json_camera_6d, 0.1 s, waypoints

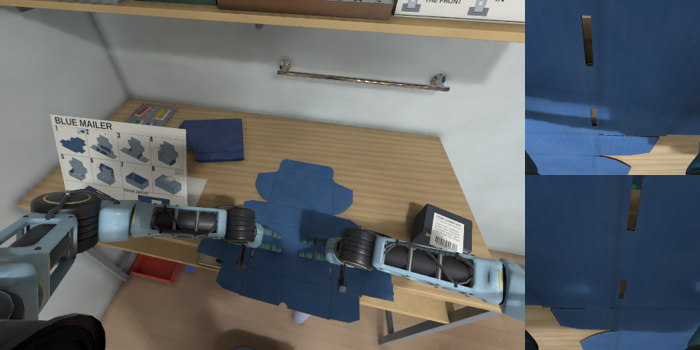R 210 229 679, 8 37 93, -98 -15 14, 112, tips 20 -93 114, 19 96 111, -19 92 115, -19 -92 115. L -34 190 709, 6 37 93, -98 -15 13, 112, tips 17 87 119, 19 -90 117, -19 -83 122, -19 82 122. Base. Camera 1496, 0 -66 -75
{"right": {"position": [0.210, 0.229, 0.679], "rotation": [-0.193, 0.917, -0.349, -0.978, -0.151, 0.144], "gripper": 0.112, "thumb": [0.020, -0.093, 0.114], "index": [0.019, 0.096, 0.111], "middle": [-0.019, 0.092, 0.115], "ring": [-0.019, -0.092, 0.115]}, "left": {"position": [-0.034, 0.190, 0.709], "rotation": [-0.189, 0.918, -0.350, -0.980, -0.153, 0.128], "gripper": 0.112, "thumb": [0.017, 0.087, 0.119], "index": [0.019, -0.090, 0.117], "middle": [-0.019, -0.083, 0.122], "ring": [-0.019, 0.082, 0.122]}, "base": [0.000, 0.000, 0.000]}

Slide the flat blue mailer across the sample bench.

{"right": {"position": [0.210, 0.219, 0.668], "rotation": [-0.195, 0.919, -0.344, -0.979, -0.159, 0.129], "gripper": 0.112, "thumb": [0.019, -0.092, 0.114], "index": [0.019, 0.096, 0.111], "middle": [-0.019, 0.091, 0.116], "ring": [-0.019, -0.091, 0.116]}, "left": {"position": [-0.034, 0.177, 0.694], "rotation": [-0.200, 0.917, -0.346, -0.977, -0.160, 0.142], "gripper": 0.092, "thumb": [0.019, 0.054, 0.132], "index": [0.019, -0.054, 0.131], "middle": [-0.019, -0.054, 0.131], "ring": [-0.019, 0.054, 0.131]}, "base": [0.000, 0.001, 0.000]}
